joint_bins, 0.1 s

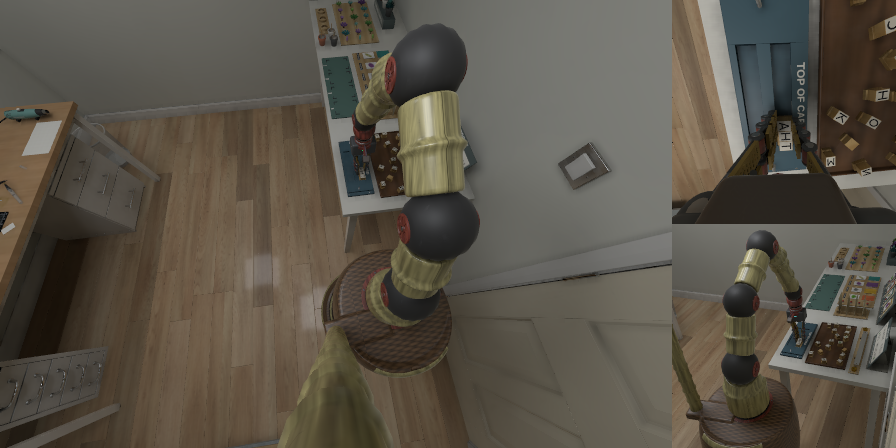R joints 6 22 31 94 -6 33 6, 579 -77 43, 0 -6 -100, -12 -99 6, 21. Torso joints 203. Base. Camera 33 176 869, 36 -9 -93, -25 -97 0

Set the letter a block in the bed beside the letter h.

130 128 128 128 134 127 121 22 128 128 128 128
